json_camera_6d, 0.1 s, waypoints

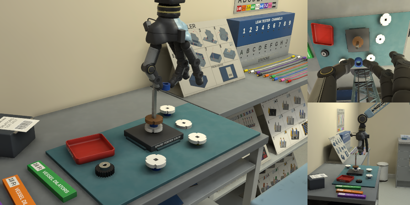R 33 -59 936, -3 92 39, 83 -19 52, 20, tips 0 -24 175, 30 96 176, 0 20 177, -30 97 176. Camera 505, 2 -92 -38
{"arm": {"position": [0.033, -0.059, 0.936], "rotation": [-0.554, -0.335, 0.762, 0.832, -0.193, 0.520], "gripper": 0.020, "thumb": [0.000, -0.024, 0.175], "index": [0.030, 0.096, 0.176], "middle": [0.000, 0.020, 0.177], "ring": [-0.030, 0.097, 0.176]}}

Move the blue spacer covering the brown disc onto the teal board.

{"arm": {"position": [0.067, 0.011, 0.923], "rotation": [-0.424, -0.352, 0.834, 0.905, -0.139, 0.401], "gripper": 0.006, "thumb": [0.000, -0.014, 0.172], "index": [0.030, 0.095, 0.176], "middle": [0.000, 0.004, 0.171], "ring": [-0.030, 0.095, 0.176]}}
